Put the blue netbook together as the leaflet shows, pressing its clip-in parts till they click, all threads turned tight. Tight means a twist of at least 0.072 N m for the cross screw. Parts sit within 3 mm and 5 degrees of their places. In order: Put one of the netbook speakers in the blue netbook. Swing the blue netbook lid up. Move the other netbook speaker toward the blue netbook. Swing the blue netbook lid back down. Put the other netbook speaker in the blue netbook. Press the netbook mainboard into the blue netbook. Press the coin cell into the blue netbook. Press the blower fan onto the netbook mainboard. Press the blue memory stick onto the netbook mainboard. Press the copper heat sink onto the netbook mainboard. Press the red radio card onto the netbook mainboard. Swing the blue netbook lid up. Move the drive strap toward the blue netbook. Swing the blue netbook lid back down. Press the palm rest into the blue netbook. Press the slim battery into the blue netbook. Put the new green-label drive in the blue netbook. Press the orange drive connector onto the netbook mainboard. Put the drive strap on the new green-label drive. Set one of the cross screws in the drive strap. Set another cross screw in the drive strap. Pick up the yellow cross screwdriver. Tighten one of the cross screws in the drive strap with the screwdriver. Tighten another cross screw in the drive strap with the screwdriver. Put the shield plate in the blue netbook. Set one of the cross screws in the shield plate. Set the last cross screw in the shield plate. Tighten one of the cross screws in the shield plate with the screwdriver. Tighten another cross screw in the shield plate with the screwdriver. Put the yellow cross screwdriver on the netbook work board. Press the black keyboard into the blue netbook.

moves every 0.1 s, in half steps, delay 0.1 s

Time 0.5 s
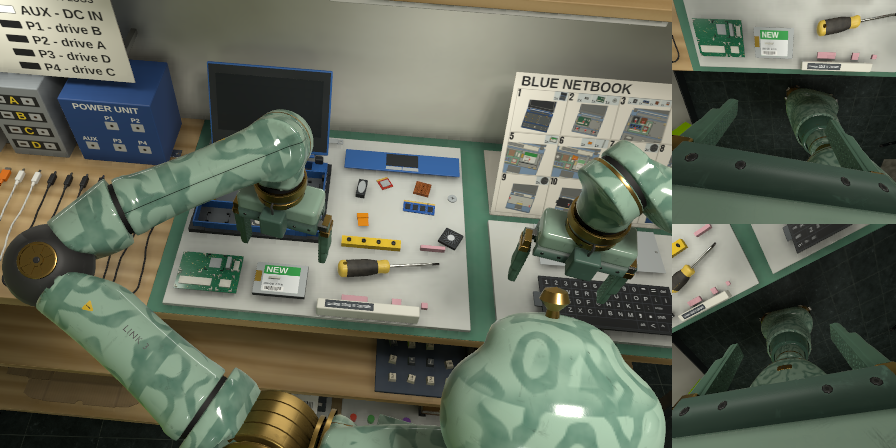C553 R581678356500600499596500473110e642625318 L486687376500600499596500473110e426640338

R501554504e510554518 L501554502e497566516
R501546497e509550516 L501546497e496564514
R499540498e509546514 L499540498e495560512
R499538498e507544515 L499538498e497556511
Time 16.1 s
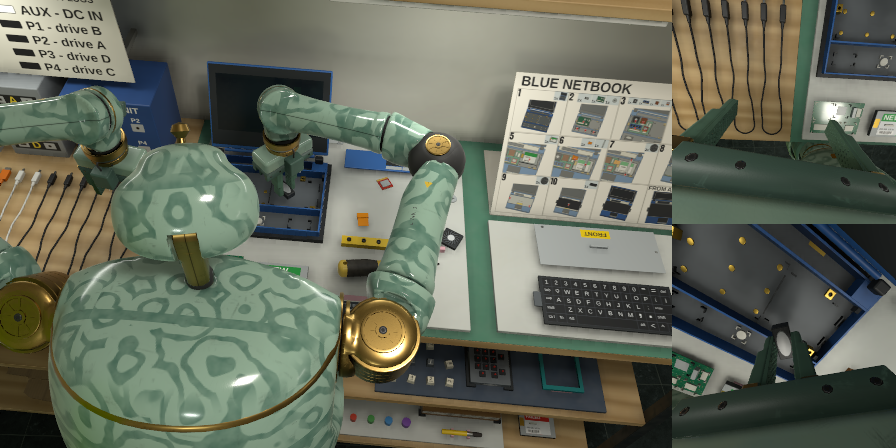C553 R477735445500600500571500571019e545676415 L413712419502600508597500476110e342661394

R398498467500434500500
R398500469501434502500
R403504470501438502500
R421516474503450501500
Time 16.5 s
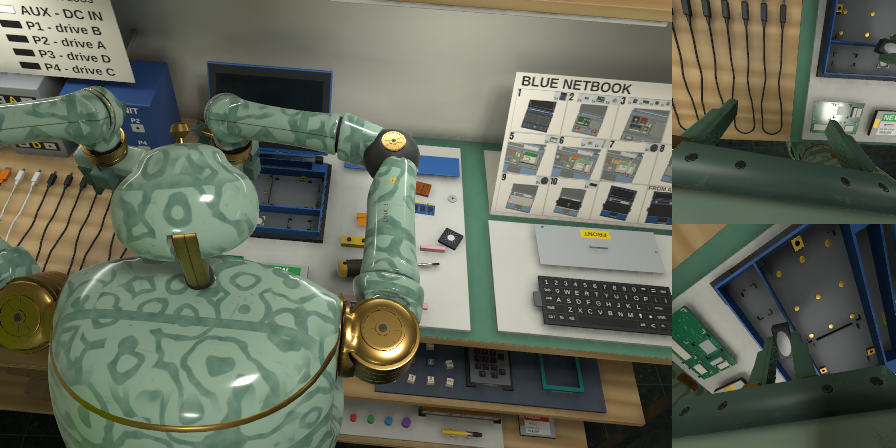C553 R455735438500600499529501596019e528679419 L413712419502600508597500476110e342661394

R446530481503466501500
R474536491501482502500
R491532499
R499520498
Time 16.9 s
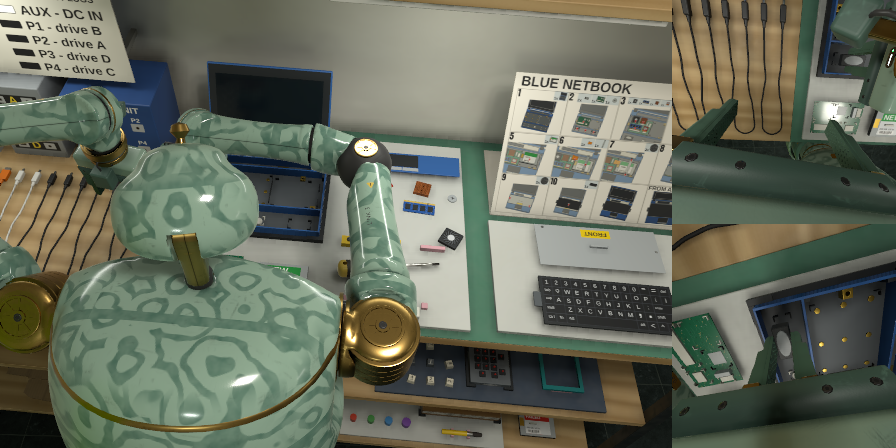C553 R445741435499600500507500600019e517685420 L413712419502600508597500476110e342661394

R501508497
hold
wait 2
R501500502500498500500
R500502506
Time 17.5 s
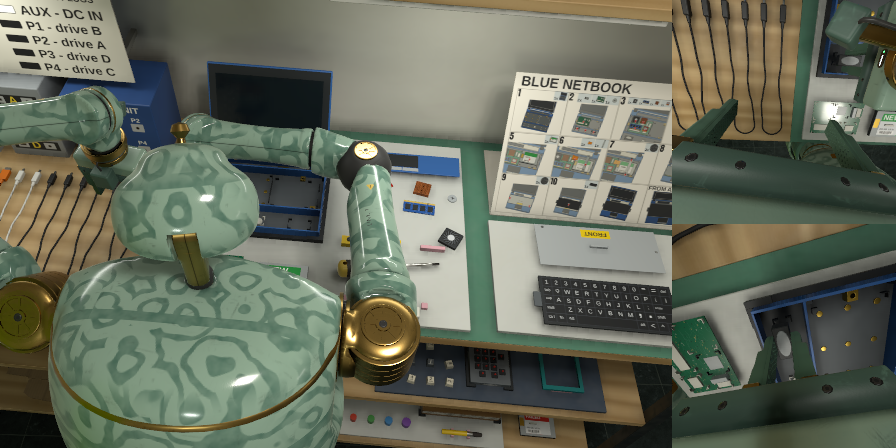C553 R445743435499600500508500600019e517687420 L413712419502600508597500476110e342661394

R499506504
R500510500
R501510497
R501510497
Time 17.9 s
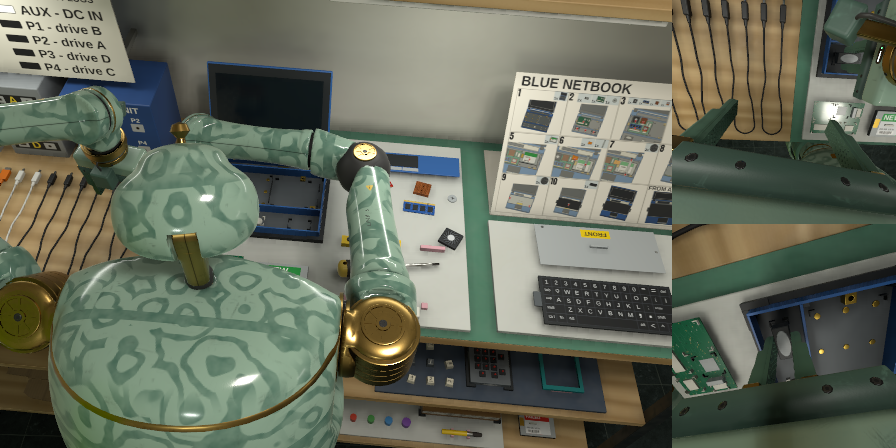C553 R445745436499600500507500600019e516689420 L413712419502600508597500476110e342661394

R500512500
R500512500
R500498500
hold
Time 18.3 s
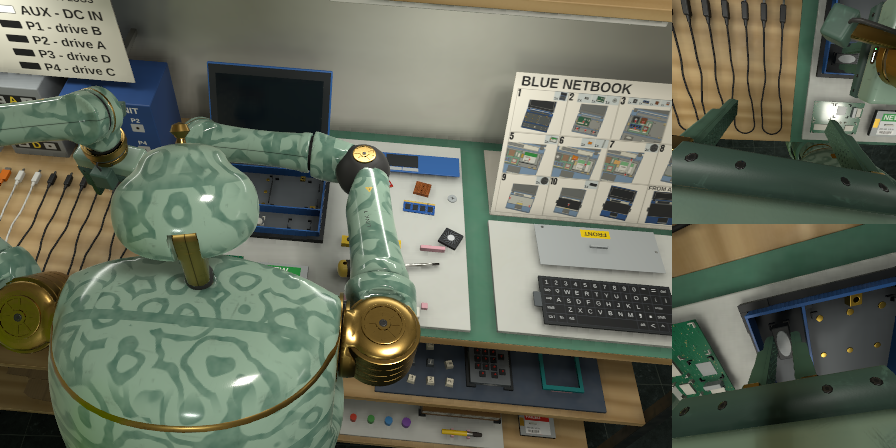C553 R445747436499600500507500600019e516690420 L413712419502600508597500476110e342661394

hold
hold
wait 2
R500500500500500500510
R500500500502500499506
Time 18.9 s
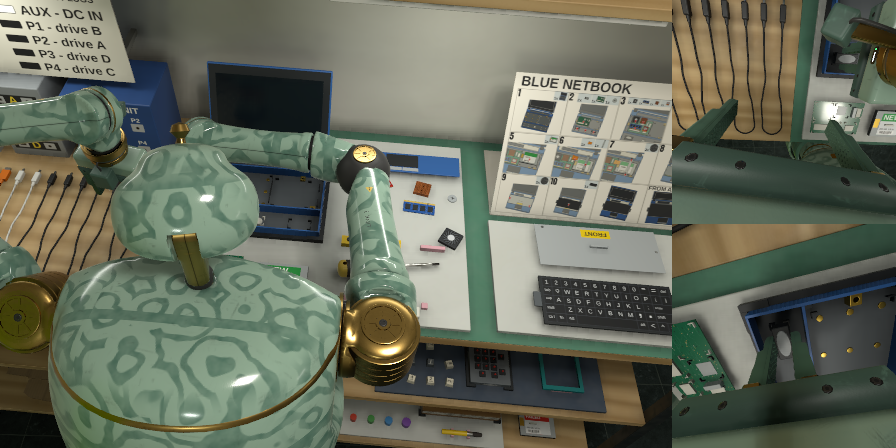C553 R445746436499600500507501600019e516690420 L413712419502600508597500476110e342661394

hold
R499494498
R499490498
R499478498
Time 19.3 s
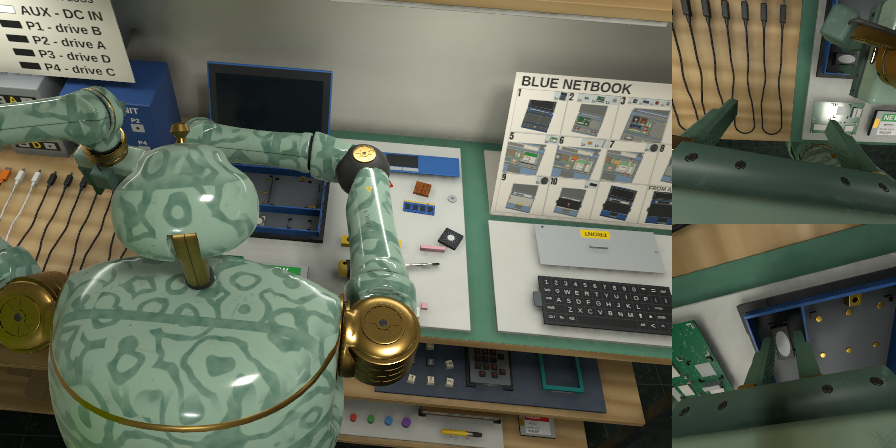C553 R445746436499600500507500600025e516689420 L413712419502600508597500476110e342661394

R501462497
R509446501500504500500
R520438511503512501500
R541438523506528506500
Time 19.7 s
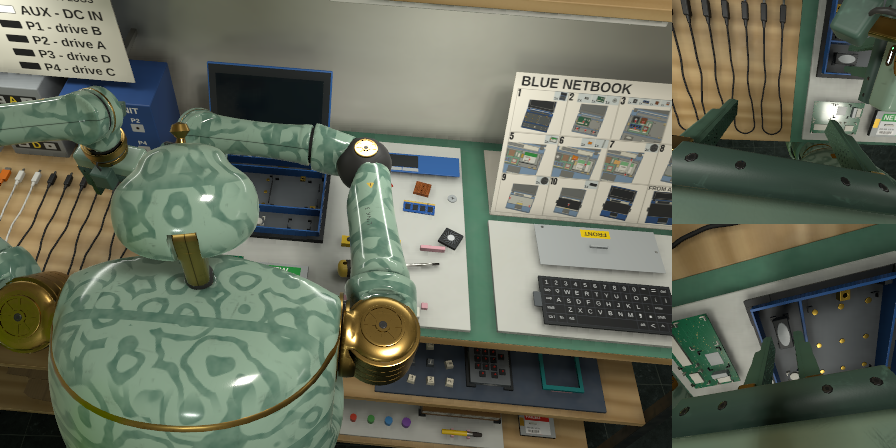C553 R446739436499600500508500600025e517684420 L413712419502600508597500476110e342661394

R566440538512546511500
R586442547514558512500
R593444551515562514500
R596446552515562514500
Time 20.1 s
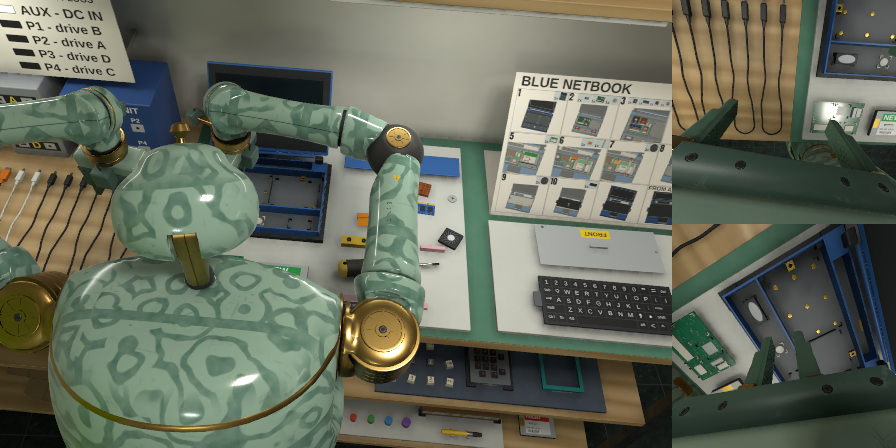C553 R461725445493599511543493590025e536673416 L413712419502600508597500476110e342661394

R598446553517564514500
R598446553517564514500
R601444555517564514500
R600444553515564514500
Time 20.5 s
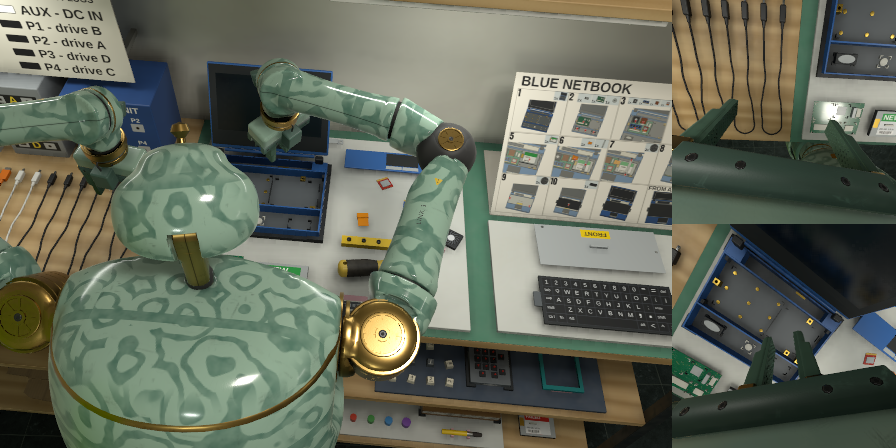C553 R482714457491596527580490560025e553666409 L413712419502600508597500476110e342661394

R600444553517564514500
R598446551516564512500
R595446550516562512500
R577456539514550510500
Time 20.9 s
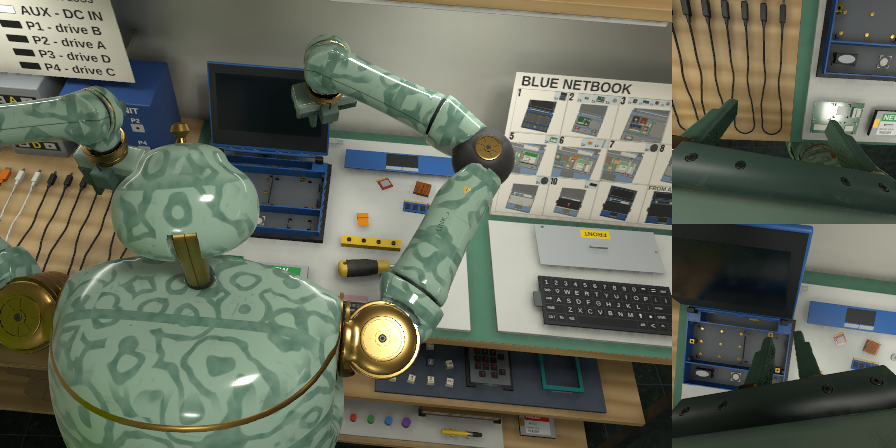C553 R503702468498591540599495516025e562662402 L413712419502600508597500476110e342661394

R554468527509534508500
R529484514505518503500
R512494505
R502498499502502499500
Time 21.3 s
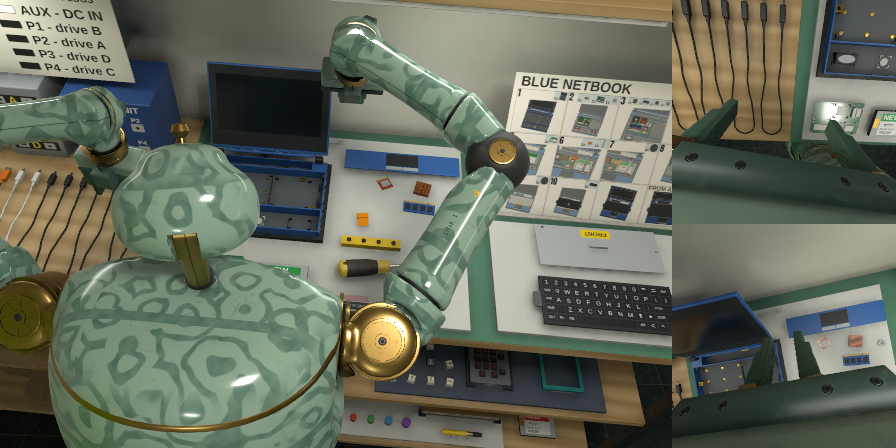C553 R513697473503589545600500494025e564660400 L413712419502600508597500476110e342661394

hold
R499498498500500500475
R498500507
R498500520
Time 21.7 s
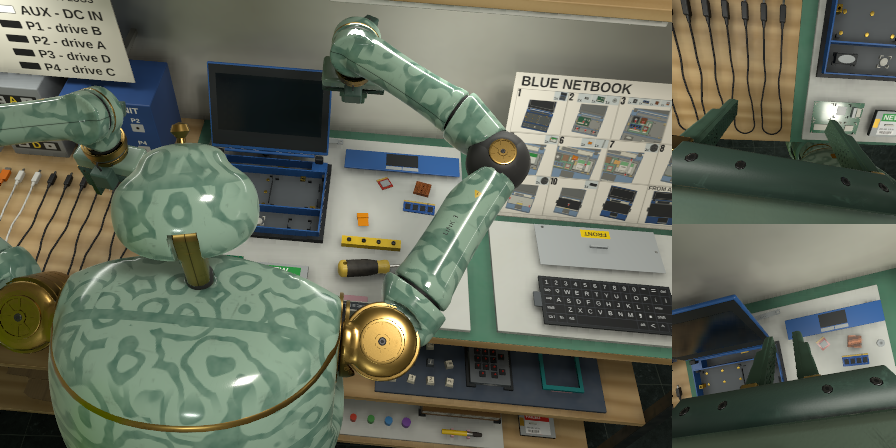C553 R513697473504589546600500493000e563660400 L413712419502600508597500476110e342661394

R494500542
R490500564
R489500579
R487500586500500500500
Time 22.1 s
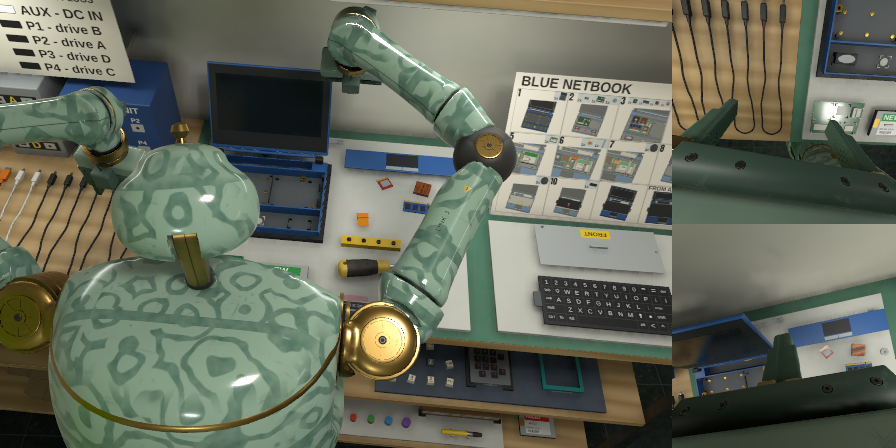C553 R512697484504589545600499493000e555662406 L413712419502600508597500476110e342661394

R477500574
R465500555
R453498531503500501500
R445498513
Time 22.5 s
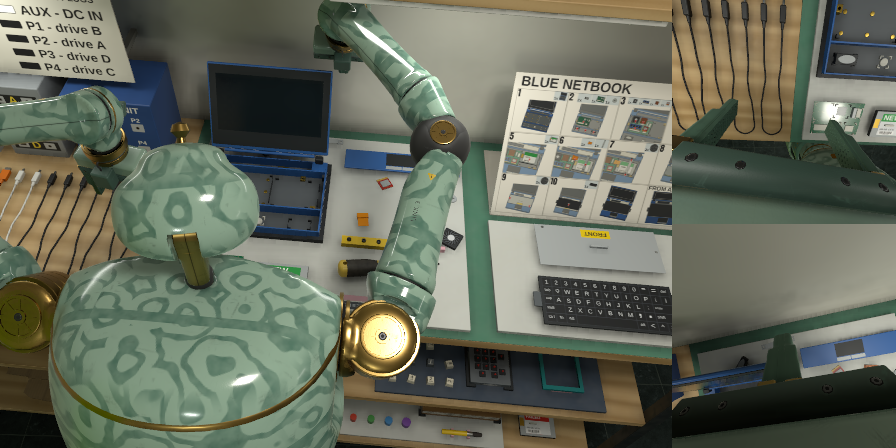C553 R506697498503589545600500493000e539665413 L413712419502600508597500476110e342661394

R449500497
R460500485
R475494468
R490490447
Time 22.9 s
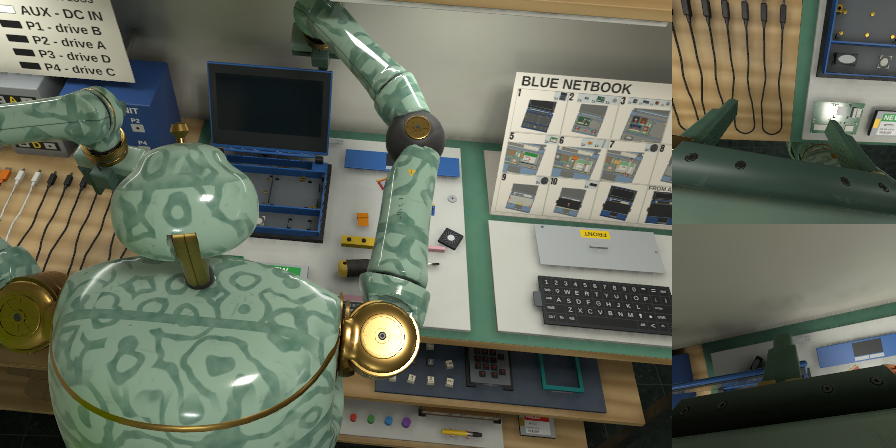C553 R497697498503589545600500493000e535664414 L413712419502600508597500476110e342661394

R496488432
R495492422
R494500420
R494508420
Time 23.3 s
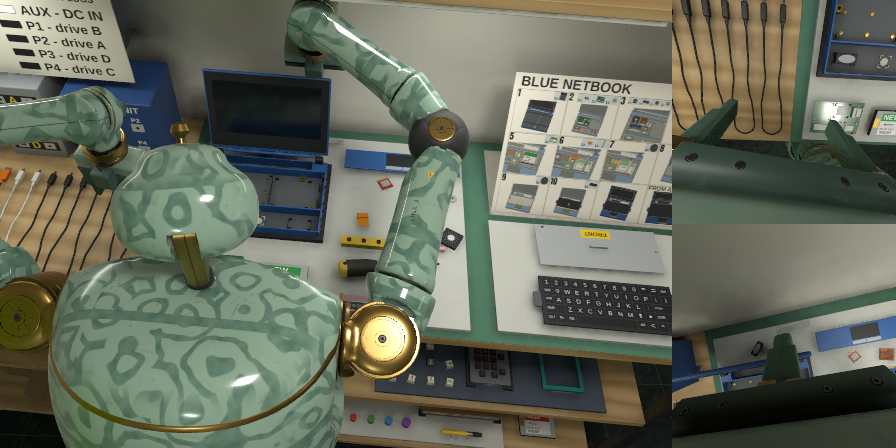C553 R495694485503589546600500493000e544660410 L413712419502600508597500476110e342661394

R494512420500500500500
R494518420
R495524424
R495530424
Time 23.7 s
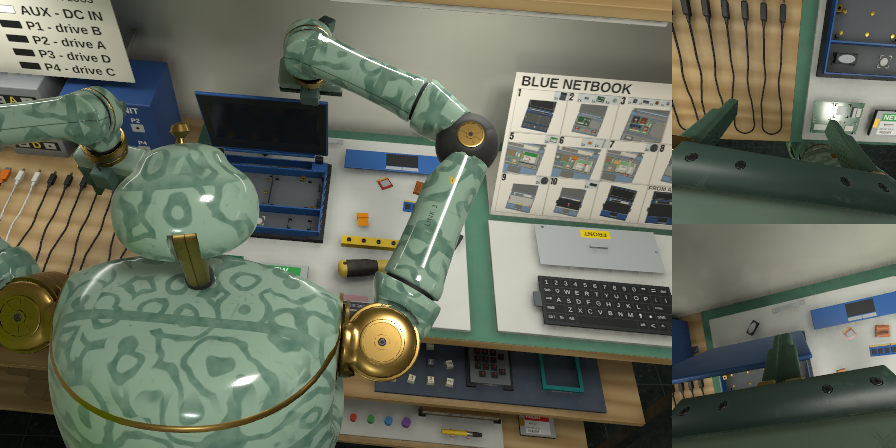C553 R494696468503588547600500493000e553656404 L413712419502600508597500476110e342661394

R494536428
R496540432500500500500
R496544439506500498500
R495548443512500498500
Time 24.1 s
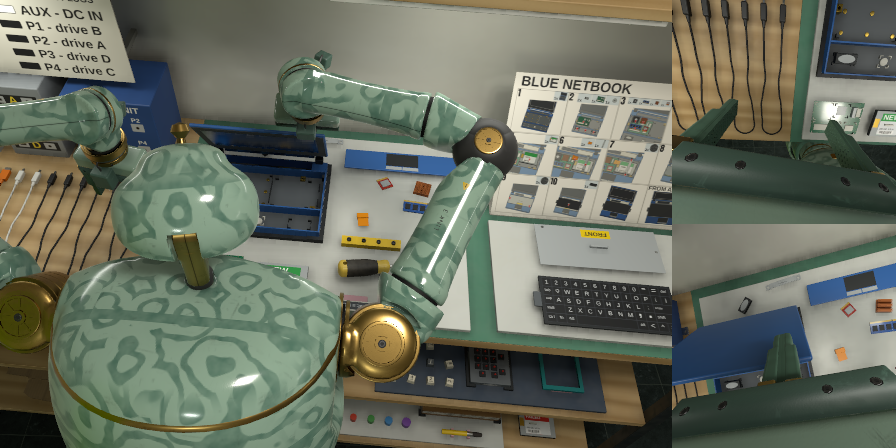C553 R493704452503588548600500493000e559655400 L413712419502600508597500476110e342661394

R497548449516500499500
R497544457518500498500
R499532469516500499500
R498516480513498500500
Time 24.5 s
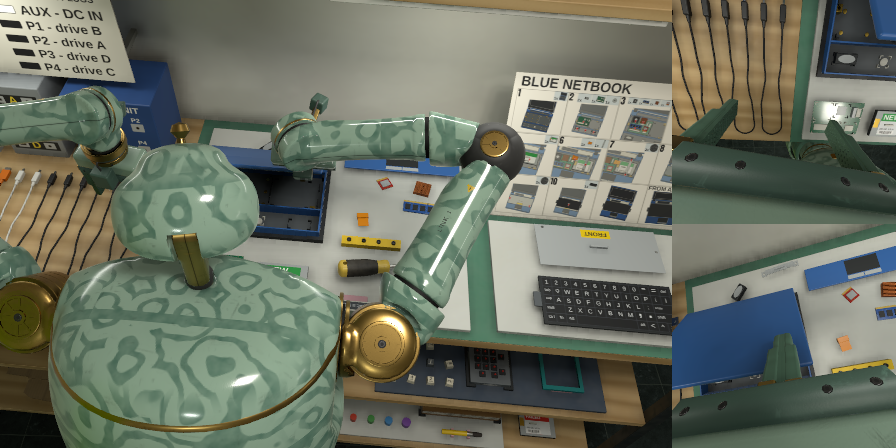C553 R492714442504581559600500493000e560656400 L413712419502600508597500476110e342661394

R498494488508500500500
R500476492
R499470496
R500476500
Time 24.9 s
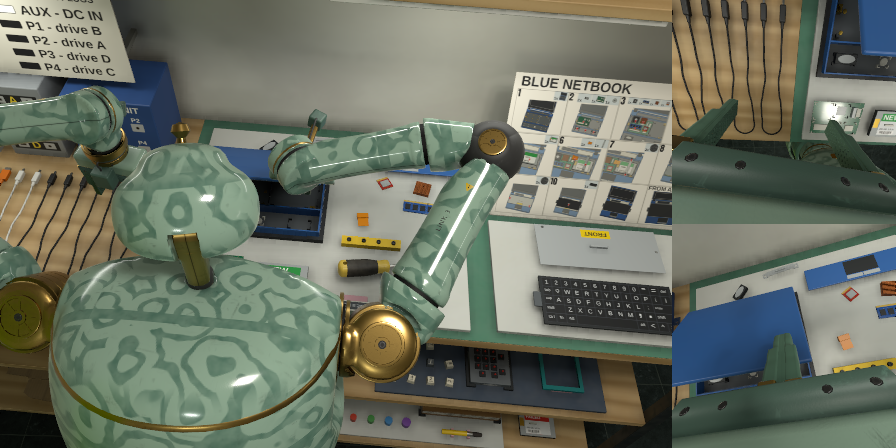C553 R492712440504577563600500493000e560654398 L413712419502600508597500476110e342661394

R501486502
hold
hold
R500500500500498500540
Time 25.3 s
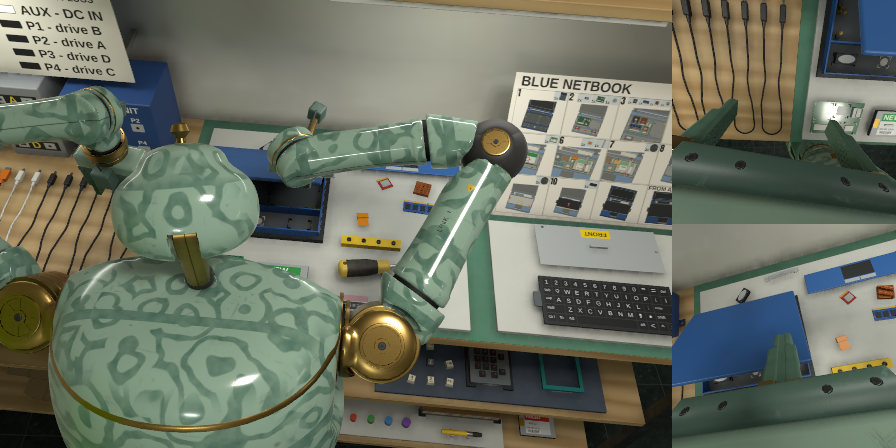C553 R492710440504577563600500493000e560653398 L413712419502600508597500476110e342661394

R493506511497492497540
R484514528491484497540
R469526554483470493514
R457536578478458490500
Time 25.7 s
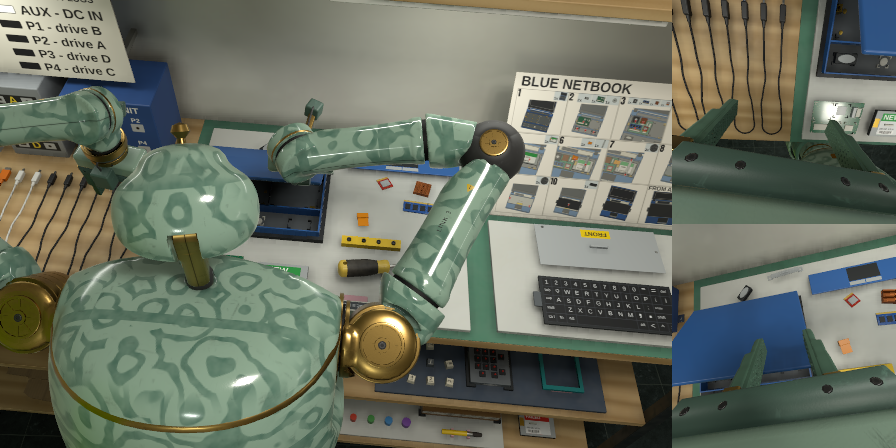C553 R490711443502579561600498499047e560656400 L413712419502600508597500476110e342661394

R451544591473450487500
R447548594471446488500
R446548594471446488500
R447546594473446487500
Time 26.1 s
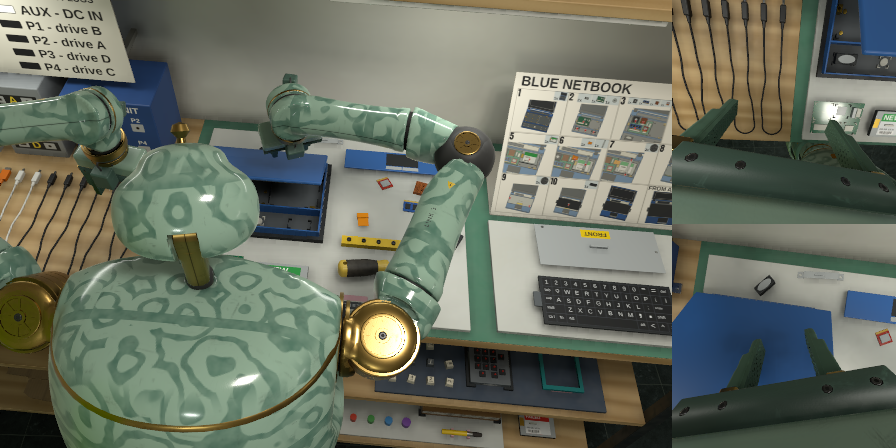C553 R480720461492590543594493533051e552669410 L413712419502600508597500476110e342661394

R455540583476452489500
R462536573479458492500
R467532561483464493500
R474532546487472493500
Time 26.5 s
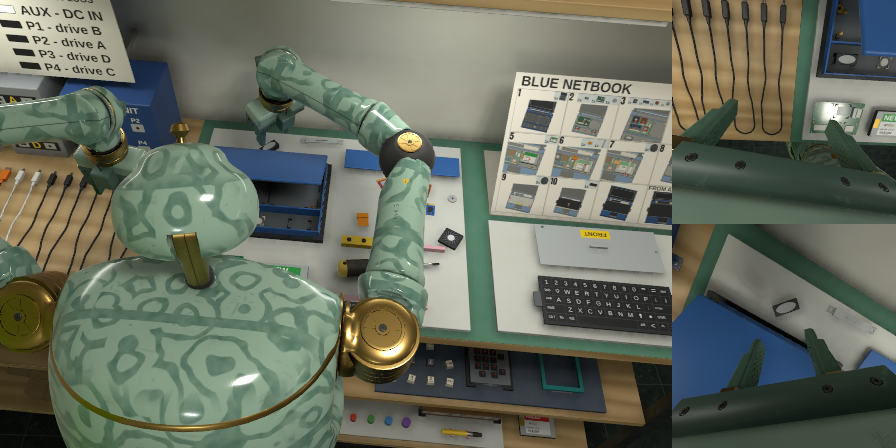C553 R470730480488598518574497567051e524682419 L413712419502600508597500476110e342661394

R480532536492480496500
R486532528494484495500
R490528516497490497500
R494522506
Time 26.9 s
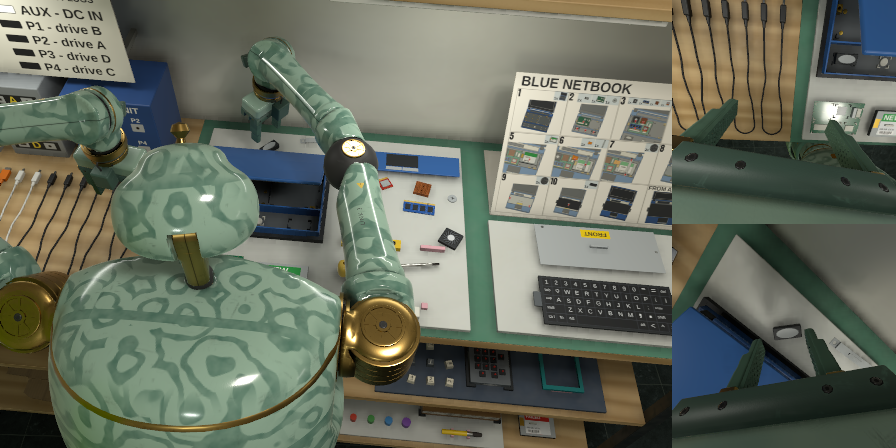C553 R467736487488599509564500577051e508686419 L413712419502600508597500476110e342661394

R501512504
hold
hold
hold
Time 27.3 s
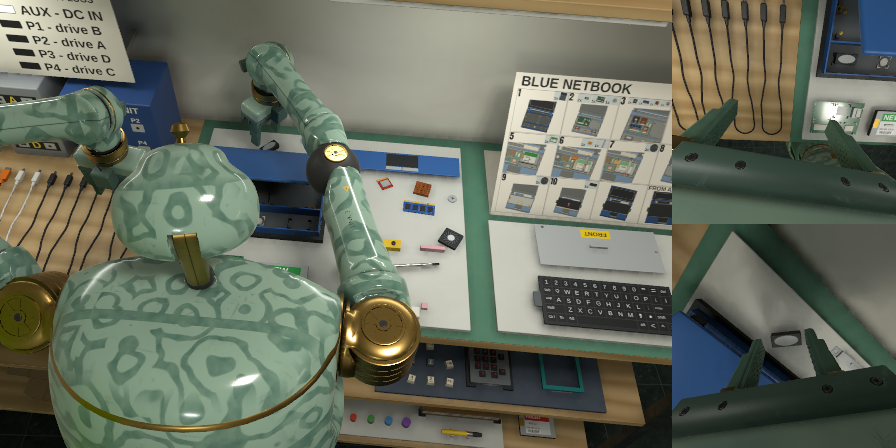C553 R466739488489599509563500578051e504688418 L413712419502600508597500476110e342661394

R501504497500504500500
R505512496500508500500
R509522495500514500500
R511528495500516500500
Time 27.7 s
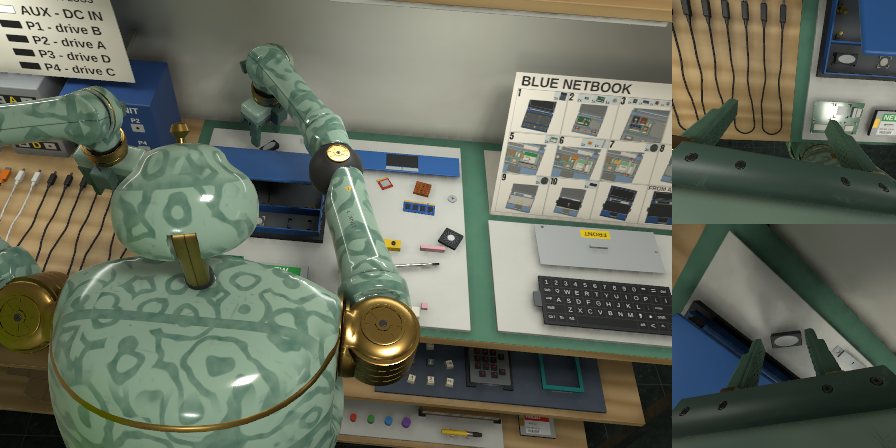C553 R466741488489599509565500576051e506688418 L413712419502600508597500476110e342661394

R509528495500512500500
R505522496
R501514497
R501508497
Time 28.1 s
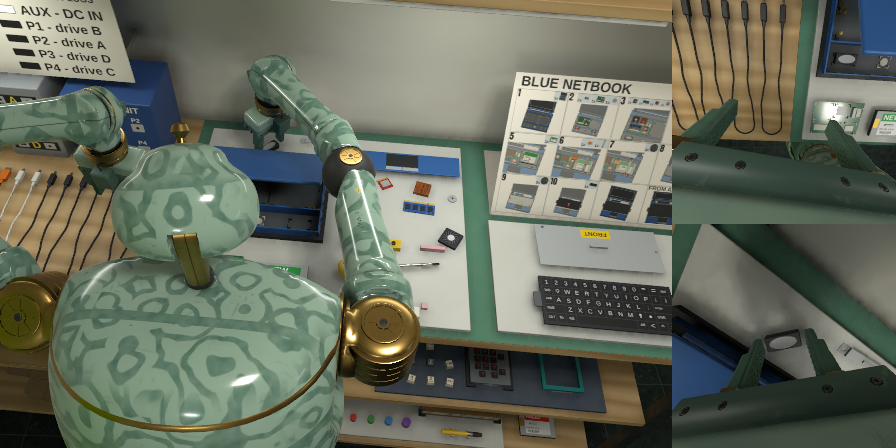C553 R468746487490599510571500570051e510691419 L413712419502600508597500476110e342661394

hold
hold
hold
R500498500500500500460
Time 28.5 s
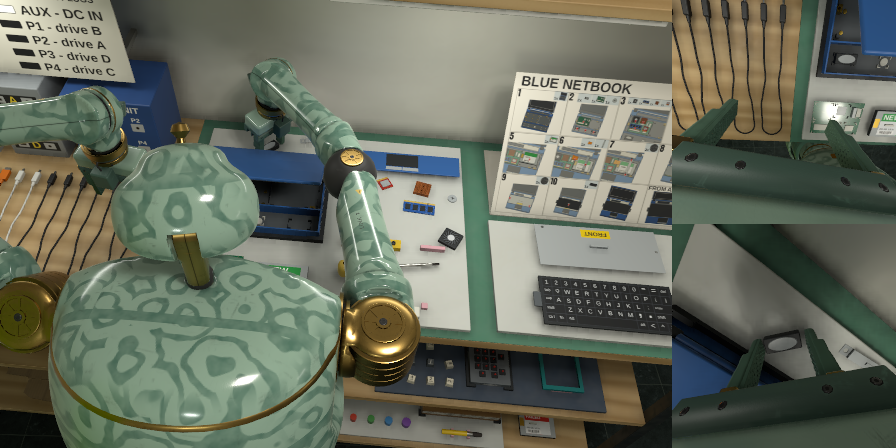C553 R468748487490599510571500570051e511692419 L413712419502600508597500476110e342661394

R500498500500500500460
R499498498500500500460
R499498498500500500490
R500494500500500500490
R500484500500500500490
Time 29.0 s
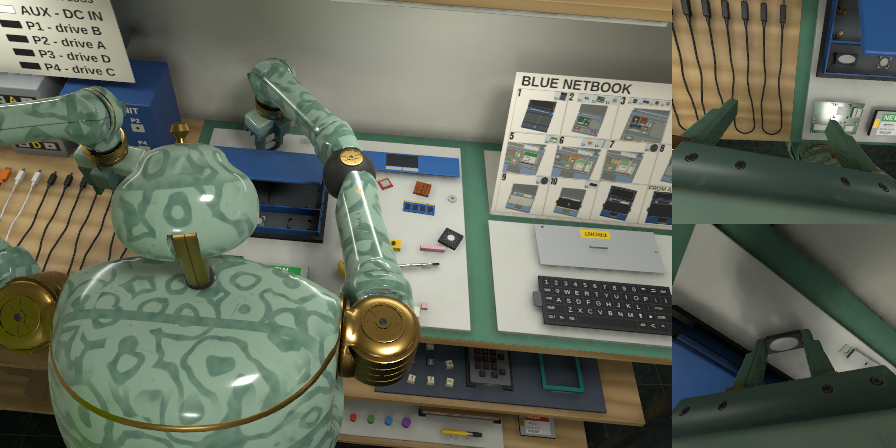C553 R468747487490599510571500570043e511692419 L413712419502600508597500476110e342661394

R499466498
R501444497
R501430497
R499424498
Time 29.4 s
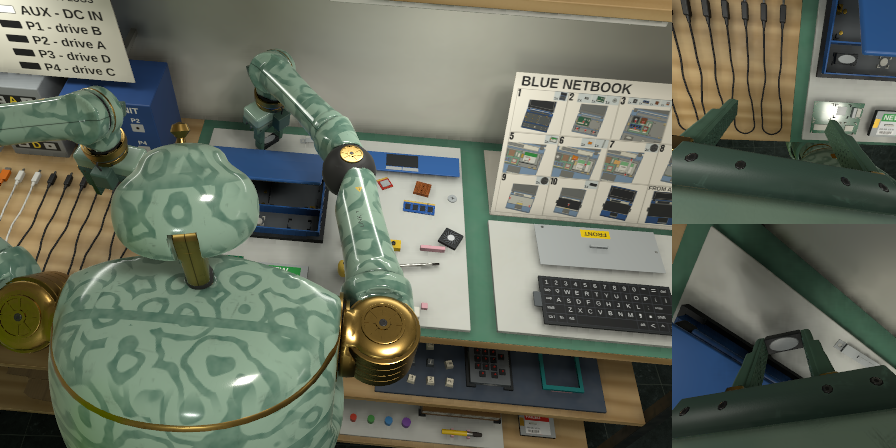C553 R468739487490599510571500570043e510687419 L413712419502600508597500476110e342661394

R500424500
R499422498
R499424498
R501424497
